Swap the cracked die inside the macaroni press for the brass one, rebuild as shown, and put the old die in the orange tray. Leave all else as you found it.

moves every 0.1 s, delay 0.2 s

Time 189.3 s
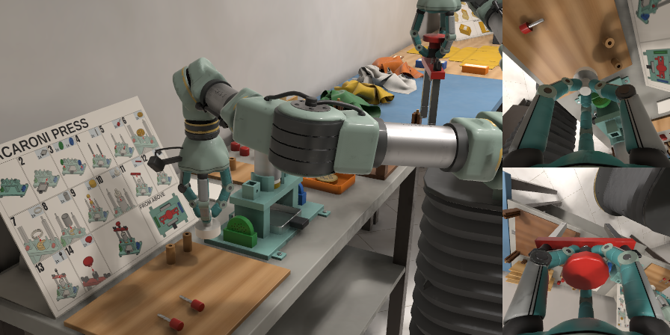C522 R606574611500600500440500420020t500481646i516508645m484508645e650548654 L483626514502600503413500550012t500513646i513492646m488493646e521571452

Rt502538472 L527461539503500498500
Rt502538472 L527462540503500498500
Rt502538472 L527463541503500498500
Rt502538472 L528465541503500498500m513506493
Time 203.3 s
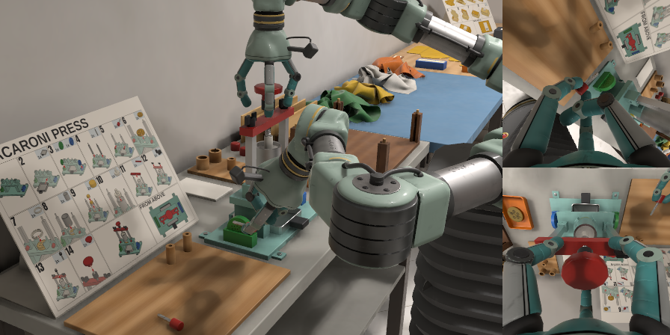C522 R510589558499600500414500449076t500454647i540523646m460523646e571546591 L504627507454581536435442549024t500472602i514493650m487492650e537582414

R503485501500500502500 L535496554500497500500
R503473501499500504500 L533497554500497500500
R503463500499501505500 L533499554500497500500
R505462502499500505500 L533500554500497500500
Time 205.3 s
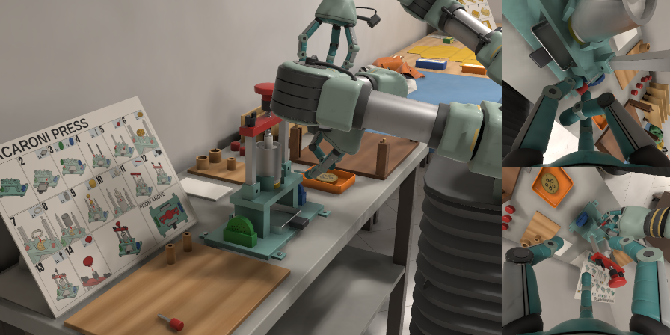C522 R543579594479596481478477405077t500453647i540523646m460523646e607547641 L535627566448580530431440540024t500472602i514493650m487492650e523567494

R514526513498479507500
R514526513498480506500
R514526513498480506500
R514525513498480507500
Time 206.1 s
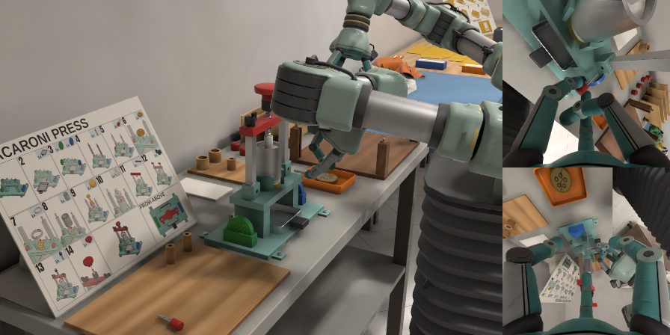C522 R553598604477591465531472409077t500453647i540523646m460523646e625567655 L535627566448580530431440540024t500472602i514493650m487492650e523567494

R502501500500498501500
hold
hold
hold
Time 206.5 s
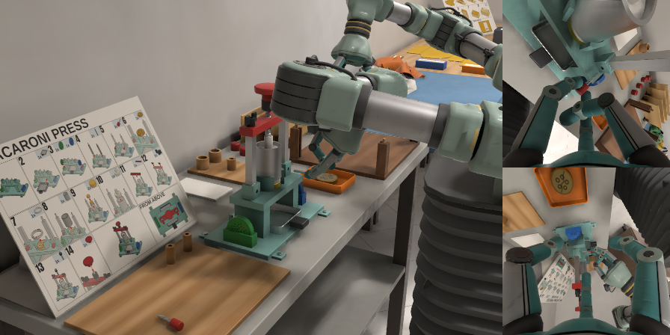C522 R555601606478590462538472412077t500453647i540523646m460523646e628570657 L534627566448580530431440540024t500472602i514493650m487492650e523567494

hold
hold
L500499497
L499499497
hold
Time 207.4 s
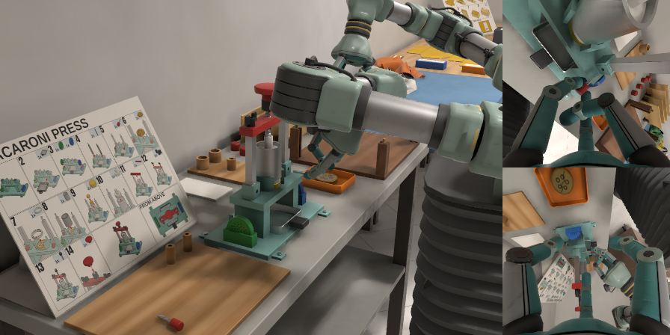C522 R555600606478590462538472412077t500453647i540523646m460523646e628570657 L534627566448580530431440540024t500472602i514493650m487492650e523567493

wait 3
L500498500502498503500
L498498501503497505500
L497498502
L495498502501499502500
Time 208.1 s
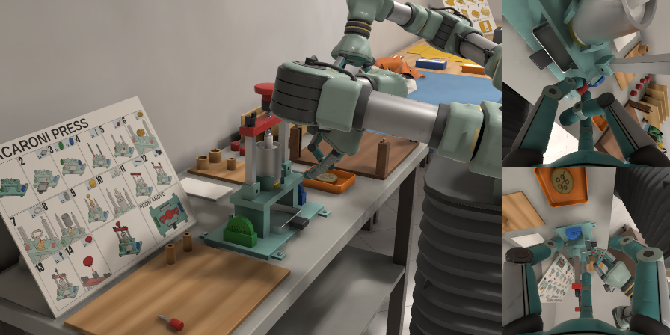C522 R555601606478590462538472412077t500453647i540523646m460523646e628570657 L534627566446579530432438538024t500472602i514493650m487492650e523567493

L493499503
L493499503
L492499504
L490498504
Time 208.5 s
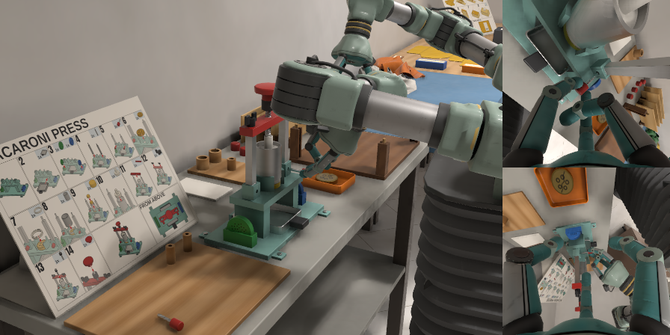C522 R555600606478590462538472412077t500453647i540523646m460523646e628570657 L532627567443577530433436537024t500472602i514493650m487492650e524567495

L489498505
L489499505
L489499505
L490499505
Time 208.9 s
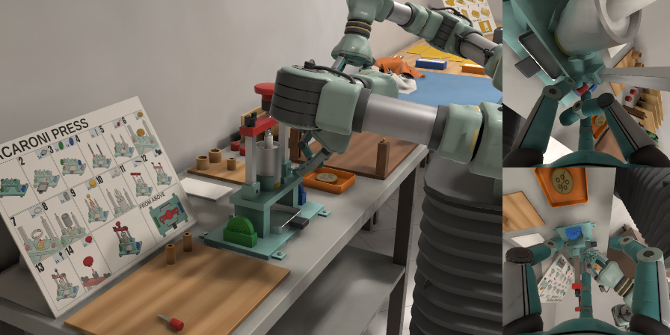C522 R555601606478590462538472412077t500453647i540523646m460523646e628570657 L528627569444577530433436537024t500472602i514493650m487492650e523568494

L494498503
L497498501
hold
hold
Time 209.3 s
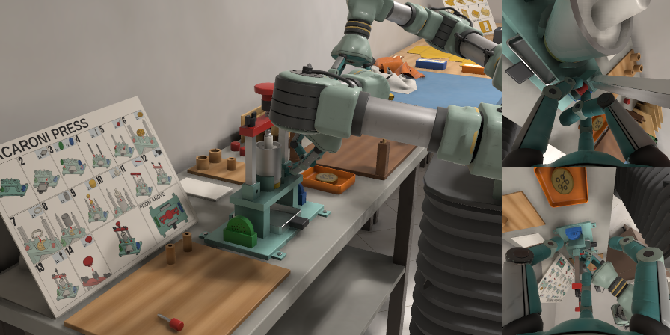C522 R555601606478590462538472412077t500453647i540523646m460523646e628570657 L524627571444577530432436537024t500472602i514493650m487492650e523570494

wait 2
Li503498500m497498500
Li504498500m496498500
Li505497500m495497500
L501499499i503499500m497499500
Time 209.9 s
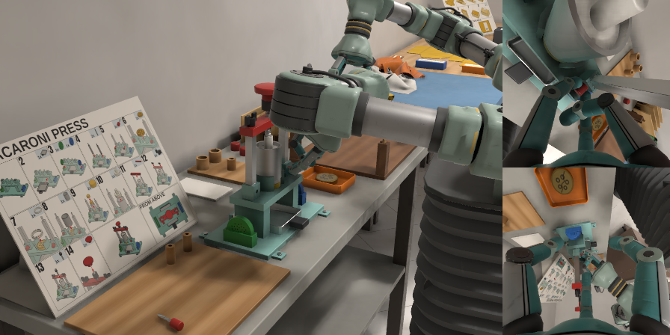C522 R555600606478590462538472412077t500453647i540523646m460523646e628570657 L524627571444577531433436537026t500472602i515492650m486490650e523570493

Li501499499m499500499
Li501499499m498500499
Li502498499
Li501499499m498499499
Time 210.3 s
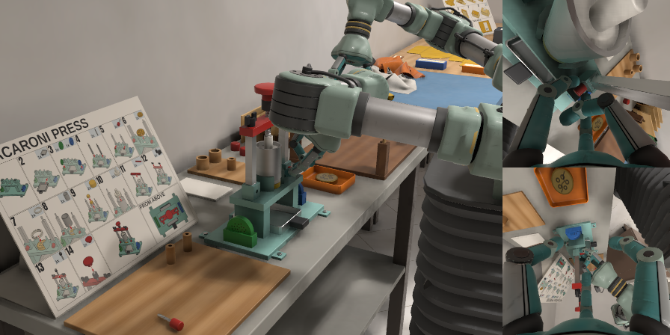C522 R555601606478590462538472412077t500453647i540523646m460523646e628570657 L524627571443577531433436537030t500472602i518490650m483489650e523570493

Li500499499m499500499
Li499500498m500500498
Lm501501498
hold
Li500500499
L502498498
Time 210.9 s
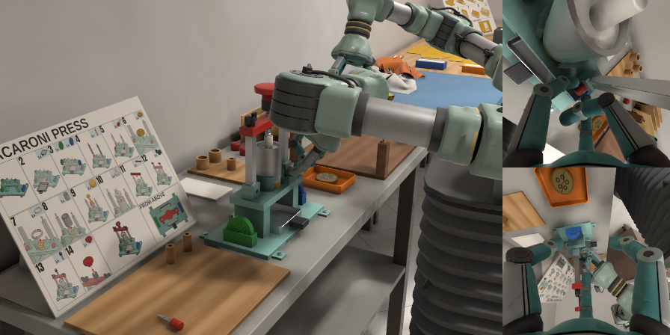C522 R555601606478590462538472412077t500453647i540523646m460523646e628570657 L524627571443577531433436537031t500472602i518489647m481489647e523570494

L509493493
L516488487
L516485475499501499500e497487483
L510487463498503496500
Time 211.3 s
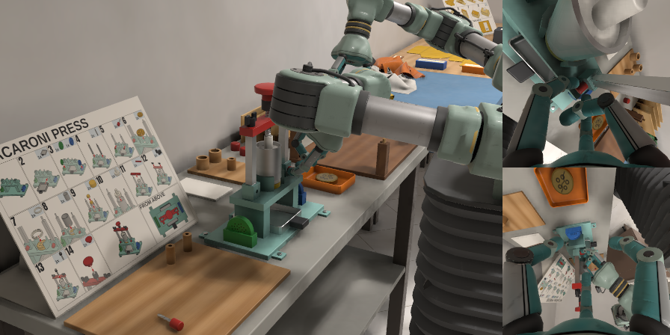C522 R555601606478590462538472412077t500453647i540523646m460523646e628570657 L526626570443577531433436537031t500472602i518489646m482490647e523569493

L499490450497505495500
L490493443497505495500
R500499498 L481497442498505497500
L476500443499504498500
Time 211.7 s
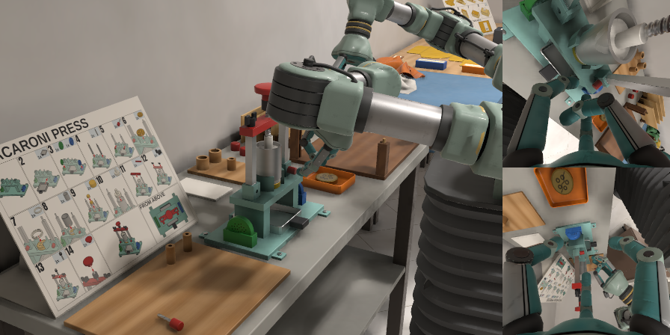C522 R555600606478590462538472412077t500453647i540523646m460523646e628570657 L528622557448580531432439541031t500472602i518489646m482490647e521565483

L474503445499503498500
L473503445499503499500
L472503445499503499500
L472503445499503499500
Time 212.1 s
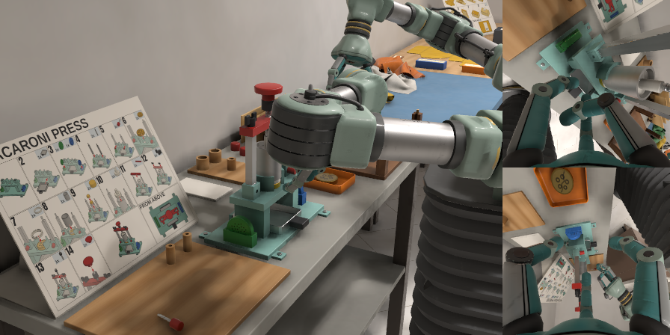C522 R555601606478590462538472412077t500453647i540523646m460523646e628570657 L520622536452582532432442545031t500472602i518489646m482490647e521570456

L472504445499502499500
L472506446499502500500
L472508446500502500500
L471510447500502500500
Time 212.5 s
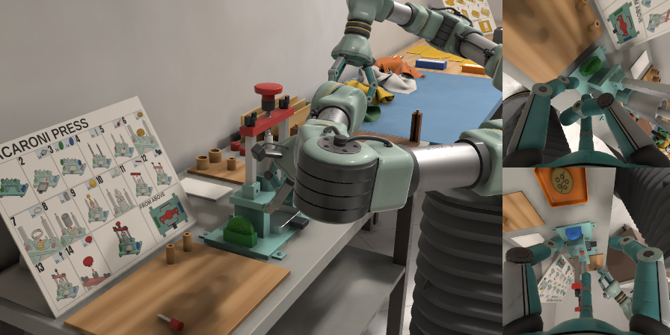C522 R555601606478590462538472412077t500453647i540523646m460523646e628570657 L509624516454583533433444548031t500472602i518489646m482490647e528577430

L471512447500502500500
L471514448500502501500
L471516449500502501500
L472517450
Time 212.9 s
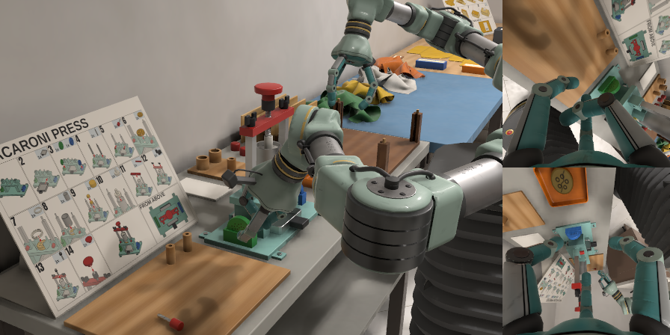C522 R555601606478590462538472412077t500453647i540523646m460523646e628570657 L498629497456583534434444550031t500472602i518489646m482490647e540582411

L472517450500501501500
L472517450500501501500
L472516450
L473515452500501501500
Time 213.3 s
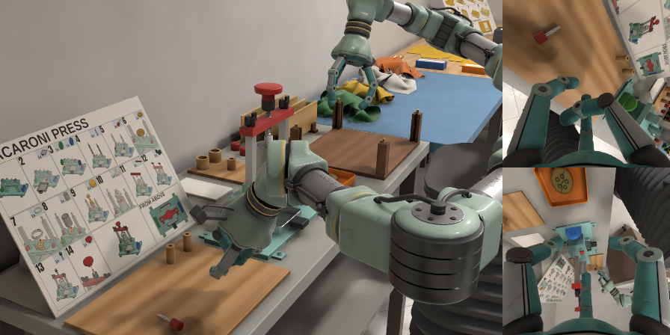C522 R554601605478590462538472412077t500453647i540523646m460523646e628570657 L487635479455582535435443551031t500472602i518489646m482490647e551585400

L478512461
L484509472500501501500
L491505484
L496502492
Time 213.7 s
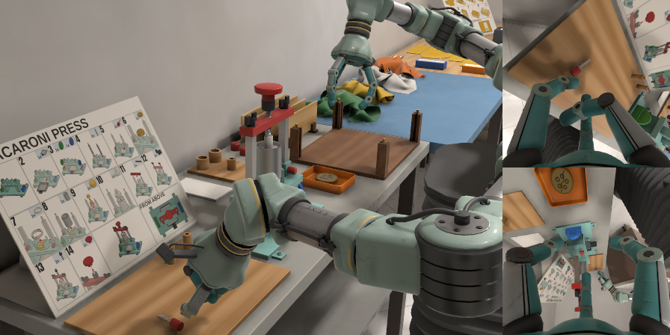C522 R554601605478590462538472412077t500453647i540523646m460523646e628570657 L478641462456582536436443551031t500472602i518489646m482490647e557586395

hold
L501498499500500500500
L501498500
hold
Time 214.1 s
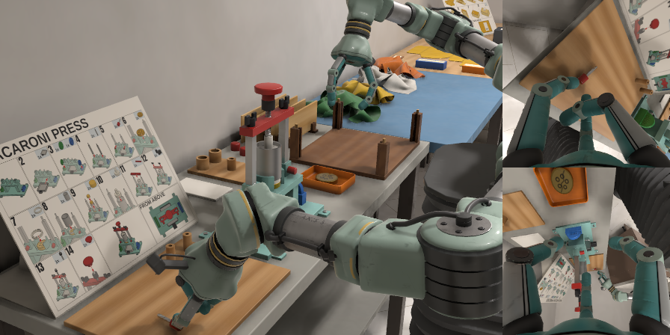C522 R554601605478590462538472412077t500453647i540523646m460523646e628570657 L476642459455582536437443552031t500472602i518489646m482490647e558586395

hold
hold
hold
L502498501
L502498502
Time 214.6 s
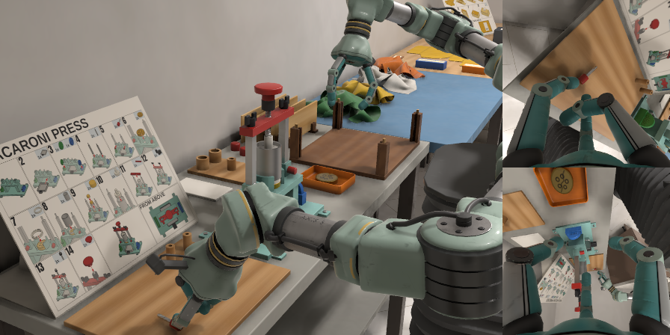C522 R554601605478590462538472412077t500453647i540523646m460523646e628570657 L476642459456582536437443552031t500472602i518489646m482490647e558586395

hold
hold
hold
L497504505501500502500
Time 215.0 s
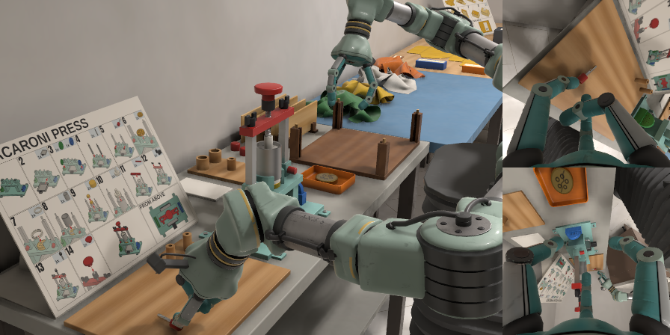C522 R554601605478590462538472412077t500453647i540523646m460523646e628570657 L476642460456582536437443552031t500472602i518489646m482490647e558586395

L493510509502500503500
L491515510502500503500
L492515508502500503500
L495513506
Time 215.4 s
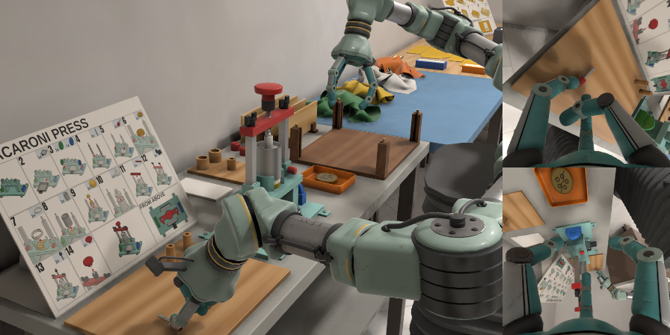C522 R555600605478590462538472412077t500453647i540523646m460523646e628570657 L474645462454580537438440551031t500472602i518489646m482490647e557587396

L497510504
L499506502
hold
hold
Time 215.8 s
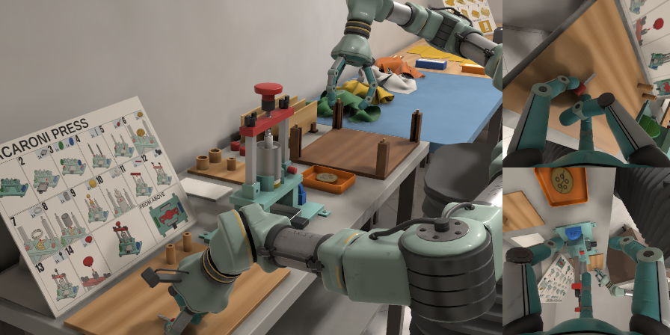C522 R554601605478590462538472412077t500453647i540523646m460523646e628570657 L472650464452579539439439550031t500472602i518489646m482490647e554589397

hold
L501499499
L500498498
hold
L501498499
hold
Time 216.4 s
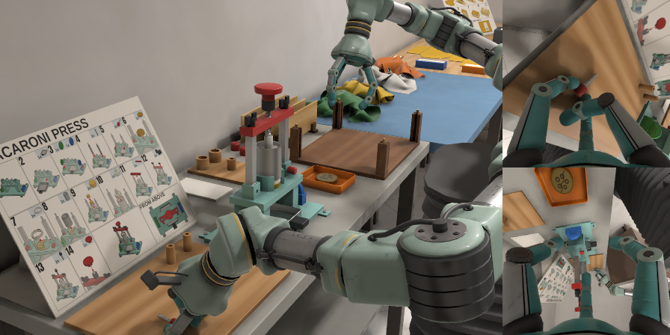C522 R554601605478590462538472412077t500453647i540523646m460523646e628570657 L471650463452579539439438550031t500472602i518489646m482490647e554589398

hold
hold
hold
hold
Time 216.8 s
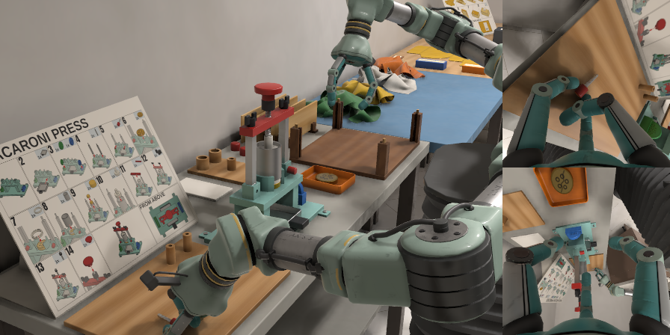C522 R554601605478590462538472412077t500453647i540523646m460523646e628570657 L471650463452579539439438550031t500472602i518489646m482490647e554589398

hold
Li496503501m504502501
hold
Li496503501m504502501
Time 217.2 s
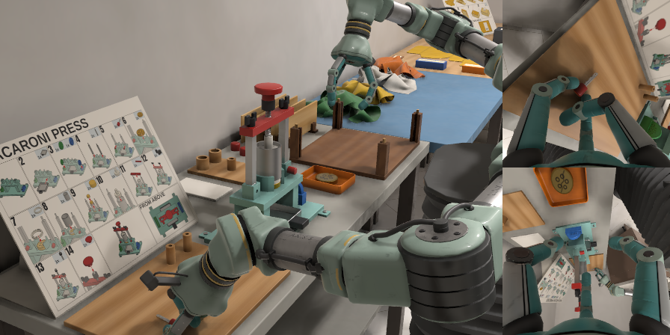C522 R554601605478590462538472412077t500453647i540523646m460523646e628570657 L471650463452579539439438550031t500472602i518489646m482490647e554589398

Li496502500m504503500
Li495502500m504503500
Li495502500m505502500
hold
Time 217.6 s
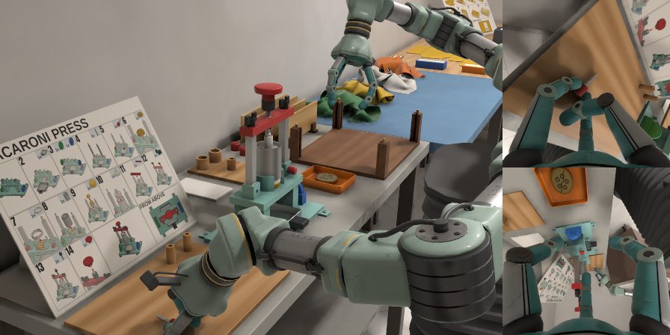C522 R554601605478590462538472412077t500453647i540523646m460523646e628570657 L471650463452579539439438550025t500472602i515492648m485492648e554589398

Li494501500m506501500
Li493501499m508501499
hold
hold
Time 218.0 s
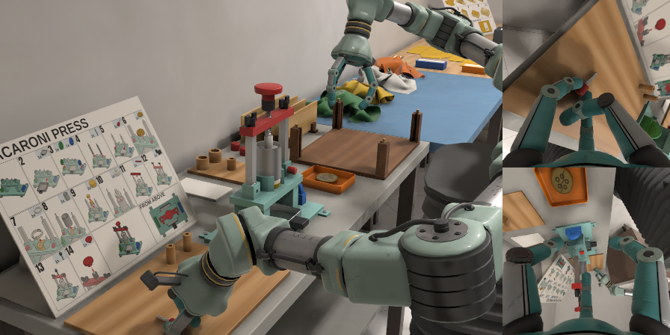C522 R554600605478590462538472412077t500453647i540523646m460523646e628570657 L472650463452579539439438550023t500472602i514493649m486493650e554589397

L500488500
L501477501
L504466505
L510463512
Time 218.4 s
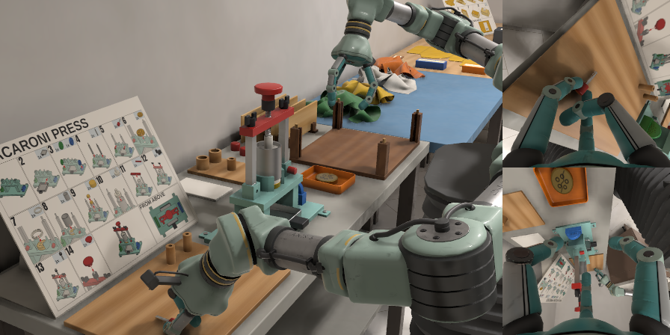C522 R554601605478590462538472412077t500453647i540523646m460523646e628570657 L472649463452579539439439550023t500472602i514493650m487494651e554589397

L520469525500500499500
L529476537499499499500
L535483546
L537485549499499499500e482495514
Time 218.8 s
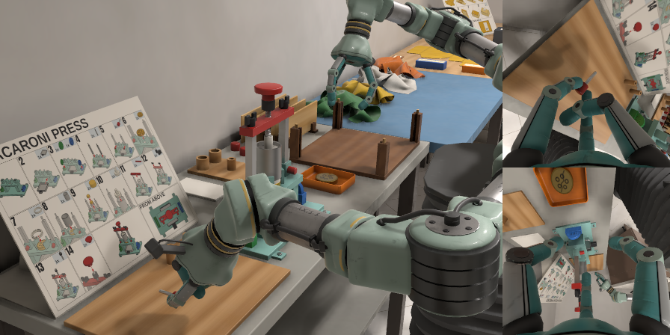C522 R554600605478590462538472412077t500453647i540523646m460523646e628570657 L474638467452579539439439550023t500472602i514493650m487493651e555586397

L538486550499499499500
L538486550499499498500
L539486550499499498500
L539486550
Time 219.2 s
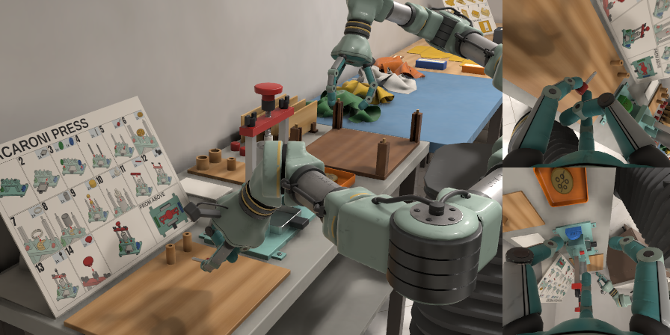C522 R554601605478590462538472412077t500453647i540523646m460523646e628570657 L487632484453580537437440550023t500472602i514493650m487493651e550585401

L539487550499498499500
L538489551499497499500
L536491552500496499500
L535495553501494500500
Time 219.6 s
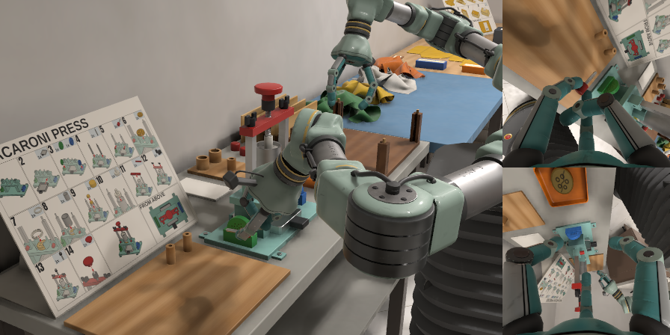C522 R554601605478590462538472412077t500453647i540523646m460523646e628570657 L501628502454581535436442550023t500472602i514493650m487493651e539583412

L532499553501493501500
L528501551502493503500
L517502542504495505500
L508503531505498507500
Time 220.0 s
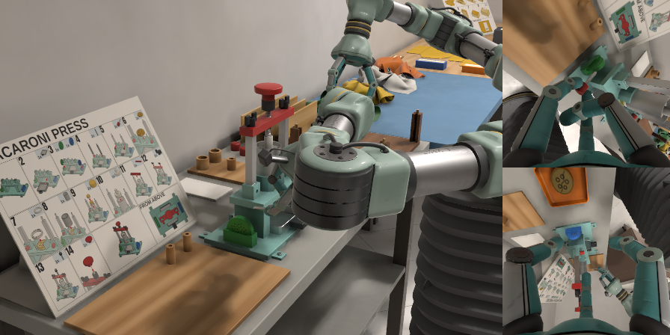C522 R554601606478590462538472412077t500453647i540523646m460523646e628570657 L514626521451581532433442545023t500472602i514493650m487493651e526579434

L501502517504499506500
L500501508503500504500
hold
hold
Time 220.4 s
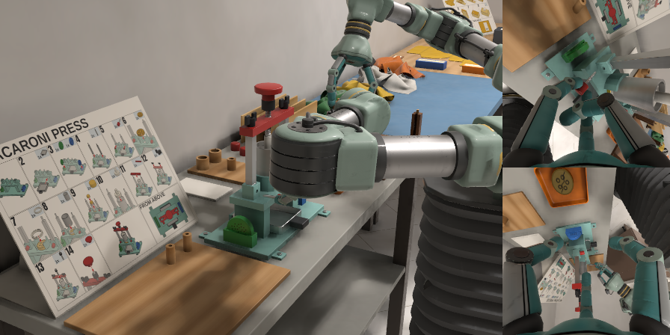C522 R555601606478590462538472412077t500453647i540523646m460523646e628570657 L517627534444576534435435540023t500472602i514493650m487493651e521579451

hold
hold
hold
L501499498
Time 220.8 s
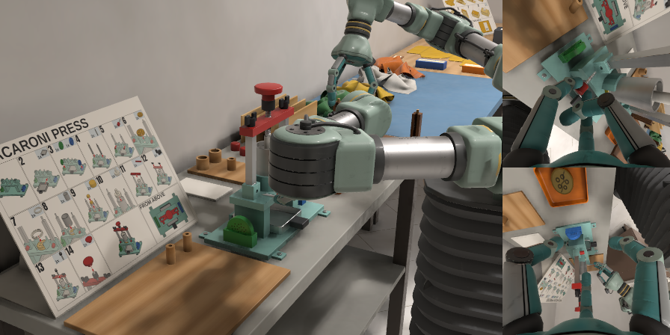C522 R555601606478590462538472412077t500453647i540523646m460523646e628570657 L517627535443575535436433539023t500472602i514493650m487493651e521579452

hold
L501499498
hold
hold
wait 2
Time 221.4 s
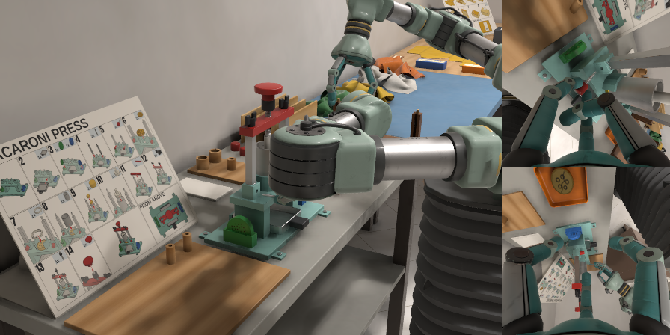C522 R555601606478590462538472412077t500453647i540523646m460523646e628570657 L517627535443575535436433539023t500472602i514493650m487493651e521579451

hold
L499498501501500503500
L497497502503500505500
L495498503
L494498503
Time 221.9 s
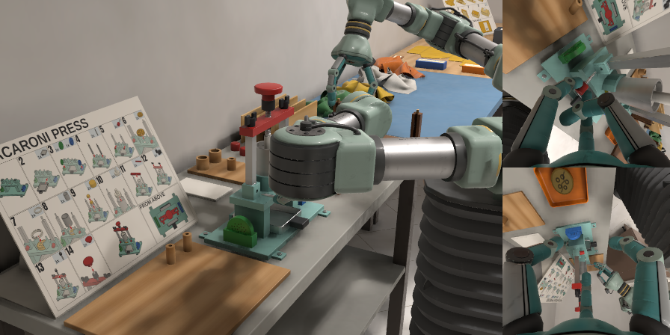C522 R555601606478590462538472412077t500453647i540523646m460523646e628570657 L517627535442573535438432539023t500472602i514493650m487493651e521580451

L494498503
L494498503
L492499504
L490499505
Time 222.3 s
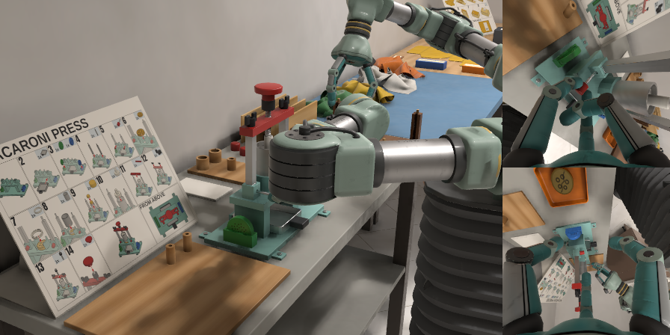C522 R555601606478590462538472412077t500453647i540523646m460523646e628570657 L514627537440571536439430537023t500472602i514493650m487493651e521581452

L489499506
L489498506
L490498506
L491499505
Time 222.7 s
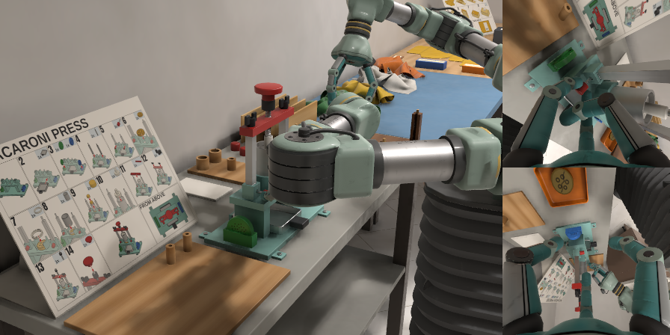C522 R555601606478590462538472412077t500453647i540523646m460523646e628570657 L510627539440571536439430537023t500472602i514493650m487493651e521582452

L494499503
L497499501
hold
hold
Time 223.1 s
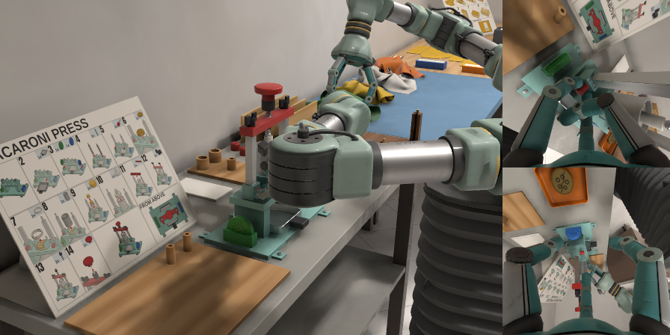C522 R555601606478590462538472412077t500453647i540523646m460523646e628570657 L507627541440571536439430537023t500472602i514493650m487493651e520583453

hold
L500499500
hold
Li502499500m498499500
Li504498500m496498500
Li505497500m495497500
